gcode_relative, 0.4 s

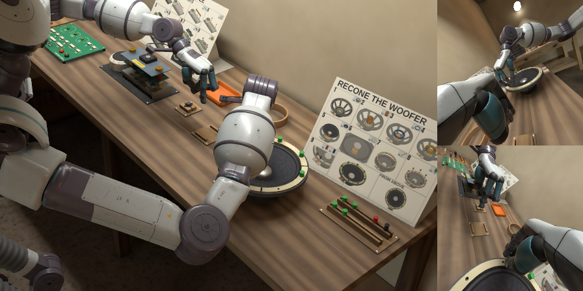R 776 45 154, 3 6 -100, 42 90 6, 0, tips 21 49 153, 34 65 154, 9 75 154. L 677 226 167, 11 -32 -94, -57 76 -32, 0, tips 29 -54 100, 26 -60 154, 8 -55 93. Base. Camera 215 -1285 1172, 26 75 -60, 95 -30 3

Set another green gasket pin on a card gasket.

T1 G91 G1 X-5.0 Y1.0 Z-7.1 A1.5 B-0.4 C0.0 S0.0
